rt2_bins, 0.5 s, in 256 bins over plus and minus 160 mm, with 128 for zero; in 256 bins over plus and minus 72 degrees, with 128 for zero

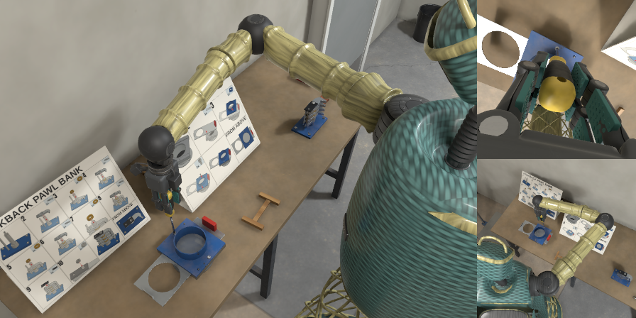R 659 -132 1090, 0 0 -100, -33 -94 0, 31. Base. Camera 377 542 2028, 8 -67 -74, -99 -12 0

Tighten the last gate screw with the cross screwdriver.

0 129 128 128 128 128 30 232 128 128 128
